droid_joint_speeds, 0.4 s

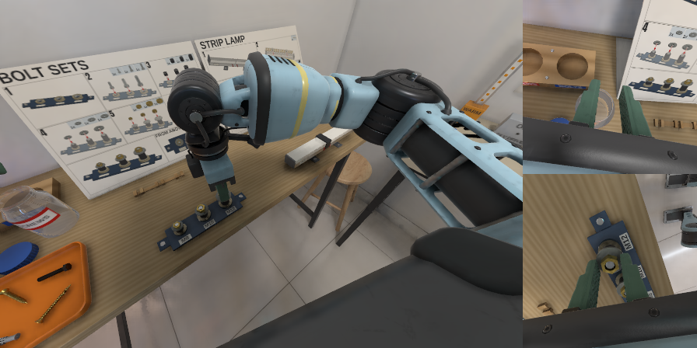R joints 128 17 -85 99 -86 95 167, 482 -24 860, -1 0 -100, -100 -9 1, 26. L joints 119 68 -65 127 -124 87 64, 559 338 975, 74 13 -66, 17 -99 0, 25. Torso joints 284. Base. Head -20 48. Camera 225 -27 1183, 63 -23 -74, -34 -94 0

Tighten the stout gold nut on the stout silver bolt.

[-0.05, -0.01, 0.06, 0.00, -0.04, 0.06, -2.05, 0.76, 0.00, 0.00, 0.00, 0.00, 0.00, 0.00, 0.00, 0.77, 0.000, 0.000, 0.000, 0.000, 0.00, 0.00]
